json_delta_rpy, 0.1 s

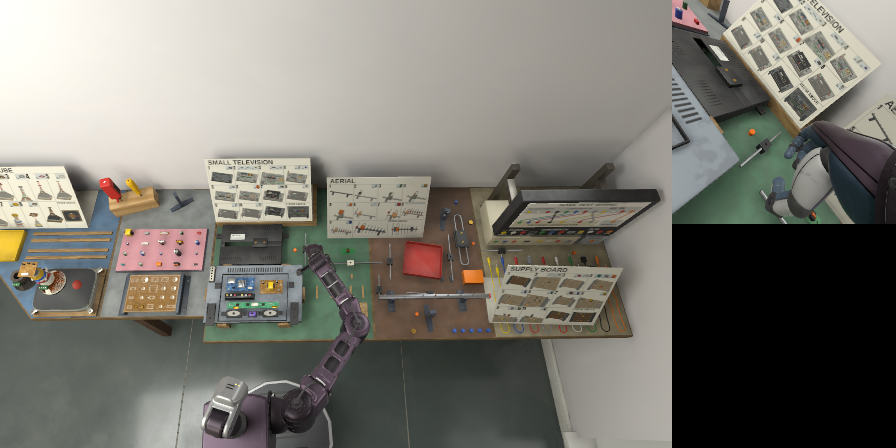R 637 -230 879, 0 0 -100, 99 17 0, 15, tips 14 20 90, 14 59 91, 5 37 62, -8 34 55, -18 33 50. Base. Camera 18 -250 2472, 43 -5 -90, -9 -100 1

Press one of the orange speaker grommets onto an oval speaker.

{"arm": {"position": {"x": 0.2, "y": 0.3, "z": 0.0}}, "base": {"forward": 7.3, "left": -23.6, "turn_left": 2.9}}
